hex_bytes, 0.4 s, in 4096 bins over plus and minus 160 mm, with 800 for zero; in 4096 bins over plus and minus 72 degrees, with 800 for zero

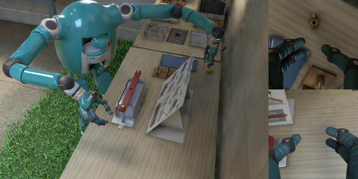R -101 887 796, 75 61 -27, -34 0 -94, 45, tips 0 -31 146, 12 30 146, -12 31 146. L 496 976 1352, -1 99 12, 9 12 -99, 28, tips 0 23 146, 12 -22 147, -12 -23 147. Base. Camera 1066, 2 67 74, 100 -3 0

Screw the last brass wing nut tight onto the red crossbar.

800800800800800800A5380080080080080080080080080098D7FB92A7787F9714C67800800800800800800800800800800800800
